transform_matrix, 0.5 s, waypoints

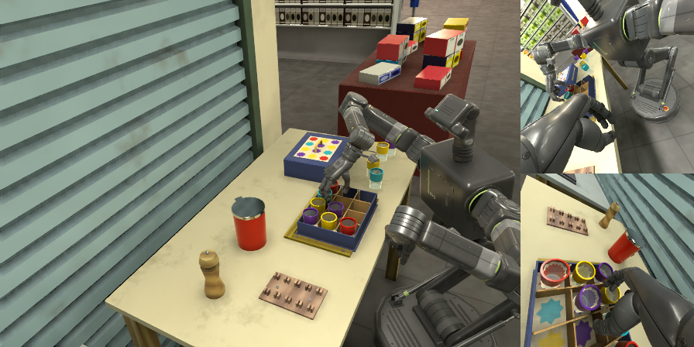R 442 -122 131, 1 0 -100, 98 18 1, 63, tips 15 8 125, 24 86 126, 6 86 126, -10 40 63, -22 40 58. L 401 298 191, 0 0 -100, 47 88 0, 10, tips 14 -35 124, 24 -59 125, 6 -59 125, -10 -40 66, -22 -39 60. Base. Camera 869 1008 970, -11 -85 -52, -98 18 -8
right matrix: -0.183 0.983 0.009 0.442 0.983 0.183 0.001 -0.122 0.000 0.009 -1.000 0.131; gripper: 0.063; thumb: 0.015 0.008 0.125; index: 0.024 0.086 0.126; middle: 0.006 0.086 0.126; ring: -0.010 0.040 0.063; little: -0.022 0.040 0.058
left matrix: -0.883 0.470 0.002 0.401 0.470 0.883 -0.005 0.298 -0.004 -0.004 -1.000 0.191; gripper: 0.010; thumb: 0.014 -0.035 0.124; index: 0.024 -0.059 0.125; middle: 0.006 -0.059 0.125; ring: -0.010 -0.040 0.066; little: -0.022 -0.039 0.060
base: 0.000 0.000 0.000

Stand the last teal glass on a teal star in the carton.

right matrix: -0.684 0.730 0.004 0.399 0.730 0.684 -0.005 -0.232 -0.006 0.000 -1.000 0.145; gripper: 0.066; thumb: 0.015 0.006 0.125; index: 0.024 0.087 0.126; middle: 0.006 0.088 0.126; ring: -0.010 0.040 0.066; little: -0.022 0.039 0.059
left matrix: -0.883 0.470 0.001 0.402 0.470 0.883 -0.004 0.297 -0.003 -0.003 -1.000 0.192; index: 0.024 -0.060 0.125; little: -0.021 -0.039 0.060
